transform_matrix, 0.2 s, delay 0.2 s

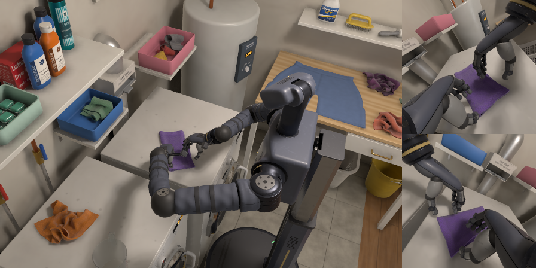R 437 -117 924, 18 15 -97, 94 -32 12, 48, tips 14 15 124, 21 78 125, 4 78 125, -13 79 121, -28 81 109. L 508 -48 919, -13 -19 -97, -36 92 -13, 44, tips 15 -17 124, 21 -76 125, 4 -77 125, -13 -77 121, -28 -78 110. Base. Camera 97 990 2224, 18 -68 -71, -95 -32 6
right matrix: 0.294 0.939 0.177 0.437 0.936 -0.320 0.147 -0.117 0.194 0.122 -0.973 0.924; gripper: 0.048; thumb: 0.014 0.015 0.124; index: 0.021 0.078 0.125; middle: 0.004 0.078 0.125; ring: -0.013 0.079 0.121; little: -0.028 0.081 0.109
left matrix: -0.923 -0.361 -0.130 0.508 -0.334 0.923 -0.189 -0.048 0.188 -0.131 -0.973 0.919; gripper: 0.044; thumb: 0.015 -0.017 0.124; index: 0.021 -0.076 0.125; middle: 0.004 -0.077 0.125; ring: -0.013 -0.077 0.121; little: -0.028 -0.078 0.110
base: 0.000 0.000 0.000

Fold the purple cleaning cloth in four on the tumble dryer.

right matrix: 0.397 0.897 0.191 0.428 0.895 -0.425 0.134 -0.098 0.201 0.118 -0.972 0.918; thumb: 0.015 0.015 0.124; index: 0.021 0.079 0.125; middle: 0.004 0.079 0.125; little: -0.028 0.080 0.109
left matrix: -0.932 -0.334 -0.137 0.508 -0.307 0.933 -0.185 -0.049 0.189 -0.130 -0.973 0.917; gripper: 0.045; middle: 0.004 -0.076 0.125; little: -0.028 -0.079 0.110
